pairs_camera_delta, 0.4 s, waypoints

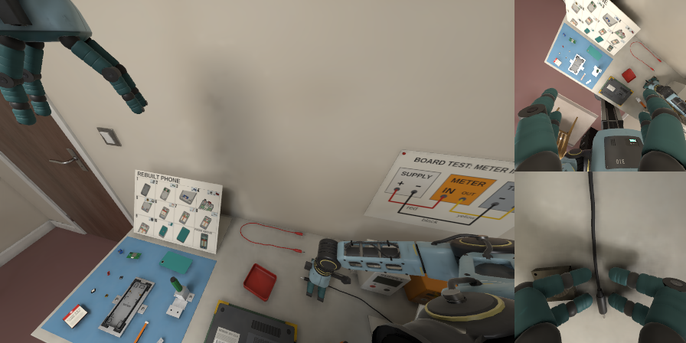R 216 424 649, 0 80 61, -38 56 -74, 18, tips 19 -17 108, 19 17 108, -19 17 108, -19 -17 108. L -256 -100 261, 0 79 61, 94 -20 27, 112, tips 19 66 131, 19 -66 131, -19 -66 131, -19 66 131. Base. Camera 1543, 0 -79 -61

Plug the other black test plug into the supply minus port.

R: position x=+0 y=+3 z=+2 rotation rx=-0.1 ry=+0.0 rz=+0.0 grip=-8 thumb thumb_x=+0 thumb_y=+4 thumb_z=+1 index index_x=+0 index_y=-4 index_z=+1 middle middle_x=+0 middle_y=-4 middle_z=+1 ring ring_x=+0 ring_y=+4 ring_z=+1 | L: position x=+0 y=-1 z=+1 rotation rx=-0.1 ry=+0.0 rz=+0.0 | base forward=+0 left=+0 turn_left=+0.0
